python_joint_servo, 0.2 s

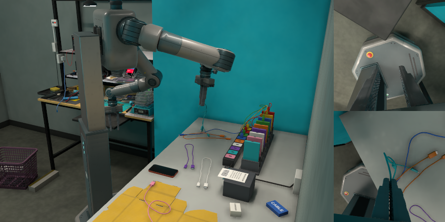R joints 71 29 -95 103 76 -82 68, 523 -111 998, -10 -1 -100, 14 -99 0, 3. L joints 40 -11 143 112 152 81 124, 85 329 736, -4 -23 -97, 99 -16 0, 40. Torso joints 938. Base. Camera -393 -1644 1605, 38 86 -35, 91 -41 0
right.servo_j([1.246, 0.513, -1.664, 1.806, 1.324, -1.430, 1.179])
right.gripper.move(0.003)
left.servo_j([0.701, -0.194, 2.489, 1.951, 2.649, 1.415, 2.164])
left.gripper.move(0.040)
torso.move(0.938)
base.move(0.000, 0.000, 0.000)

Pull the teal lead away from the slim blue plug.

right.servo_j([1.326, 0.585, -1.677, 1.924, 1.350, -1.454, 1.028])
right.gripper.move(0.005)
left.servo_j([0.701, -0.194, 2.489, 1.949, 2.649, 1.414, 2.164])
